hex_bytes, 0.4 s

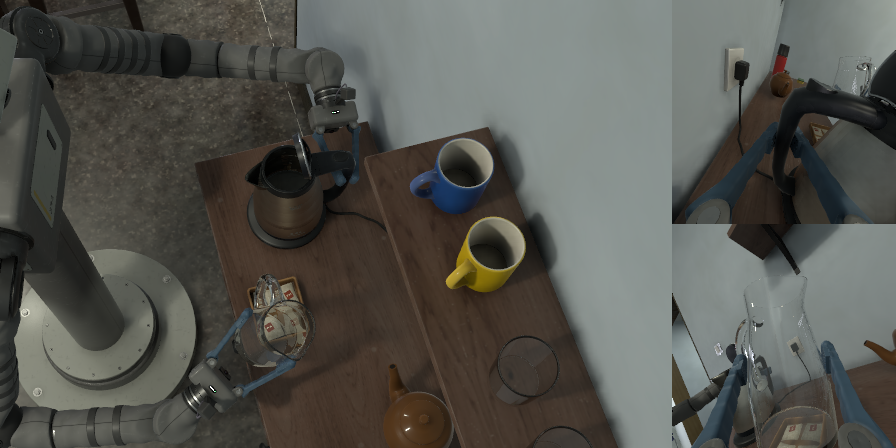R -46 1716 466, 74 -36 57, 67 33 -66, 112. L 110 1757 831, 23 21 -95, -96 -13 -26, 12. Camera 1903, 5 92 38, 100 -5 0

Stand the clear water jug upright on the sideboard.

7B6A727986B18FE50E2CA800800800800800800FFF
